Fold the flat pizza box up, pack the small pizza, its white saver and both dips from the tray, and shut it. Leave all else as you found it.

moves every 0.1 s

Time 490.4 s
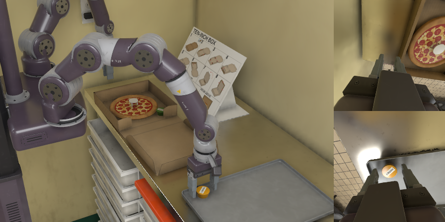C530 R525725512500600500588500547067e484612522 L432706688501600500547500412033e413586666

R499502500500500500470
hold
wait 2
R499499500500500500493
hold
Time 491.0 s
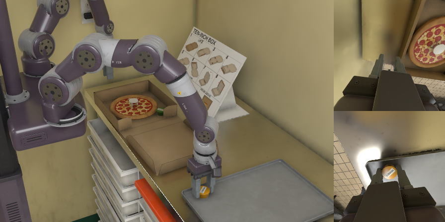C530 R525726512500600500588500547041e484613521 L432706688501600500547500412033e413586666

R499496500500500499504
R499490500
R497476503500501500500
R494456508500504501500
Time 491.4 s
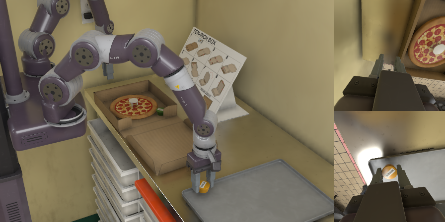C530 R525719513500600500589499546041e483609522 L432706688501600500547500412033e413586666

R486453522500507501500
R474470540500508501500
R468487551500508501500
R466495554501508501500
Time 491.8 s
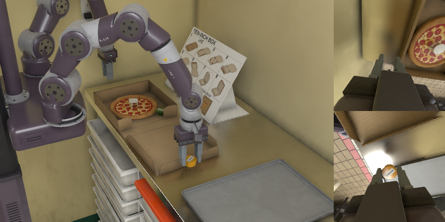C530 R514707531501600499594500535041e474594532 L432706688501600500547500412033e413586666

R465498555501508501500
R465499555501508500500
R464499555501509500500
R464499555501509501500
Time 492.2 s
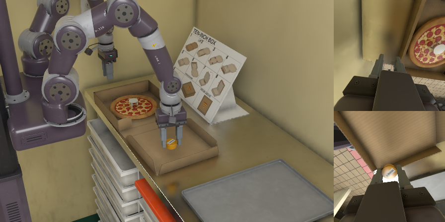C530 R499707555501600499598499522041e466589546 L432706688501600500547500412033e413586666

R465500555502508501500
R465500555502508501500
R465500555501509501500
R465499555501509501500
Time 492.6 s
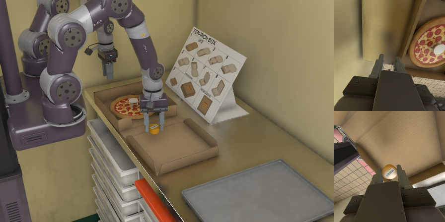C530 R484707579501600499600499509041e458587561 L432706688501600500547500412033e413586666

R465499555502508501500
R465500555502508501500
R465500555501508501500
R465499555501508501500
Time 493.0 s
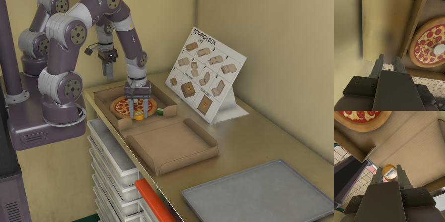C530 R471707601501600499600499498041e449588575 L432706688501600500547500412033e413586666

R466503553502508501500
R469511549502508501500
R476512536501506501500
R488506516
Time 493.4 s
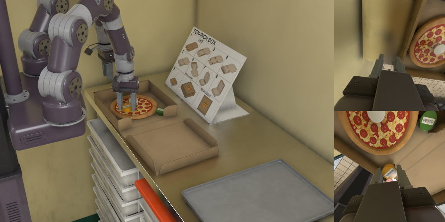C530 R457711622500600499599500487041e442594588 L432706688501600500547500412033e413586666

R497500503502500500500
hold
hold
R499514502
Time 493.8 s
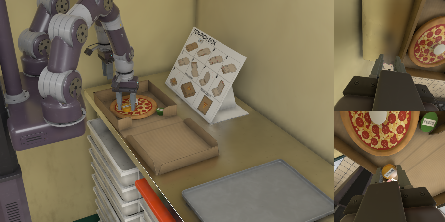C530 R457711622500600501599500487041e441594588 L432706688501600500547500412033e413586666

R500527504
R500530502500501500500
R500526499
R499519499
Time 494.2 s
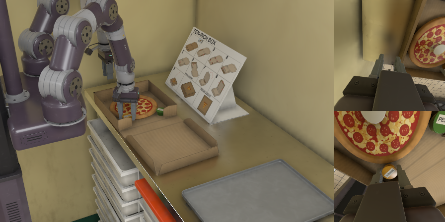C530 R457723623500600499599500486041e444604594 L432706688501600500547500412033e413586666

R499511499
hold
R500500499500500500512
hold
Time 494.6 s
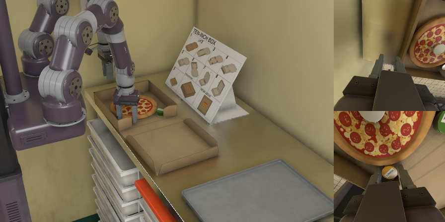C530 R457726623500600500599500486053e444606595 L432706688501600500547500412033e413586666

hold
hold
R499497498
R499489498
R499480499
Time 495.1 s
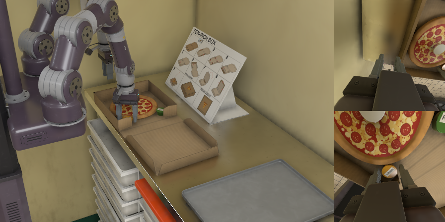C530 R457724623500600500599500486053e444604594 L432706688501600500547500412033e413586666

R500473499
R501468498501499500493 L502499494500500500503
R507466489501497500500 L512499474501500500500
R514468478500495500493 L524499452502499500505
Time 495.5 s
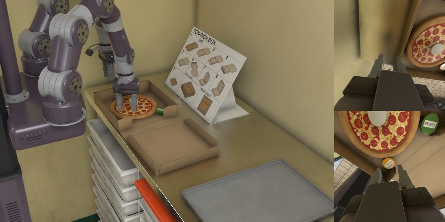C530 R458713623500600501599500487046e442594587 L433706686501600500547500412036e416585663

R523478468500494500500 L530498442503499498500
R528489462500493500493 L530499439503500497500
R529494460500492500500 L530499441502500496500
R529495460500492499493 L530500441501499495505
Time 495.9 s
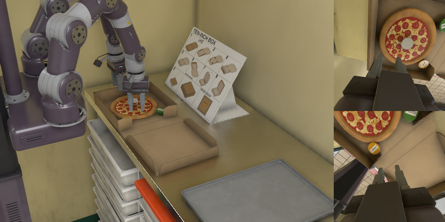C530 R470704607500600502600500499032e447588576 L448706658504600505548503412038e425584645

R529495460501492498500 L530500440500499494500
R529495460501492498493 L529500439499500493500
R529496459500492498500 L529501438499500493500
R530496459500492498493 L530501438498500493504
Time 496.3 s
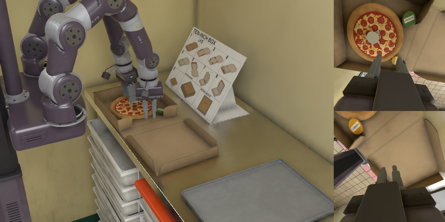C530 R481702592501600505600499509018e454585565 L461706636511599506549500413043e429585627

R530495460499492498500 L530501439497500493500
R530495460499492497496 L530501440496500493500
R530495460499492497500 L529501440496500494500
R530495460499492497495 L529501440496500495503
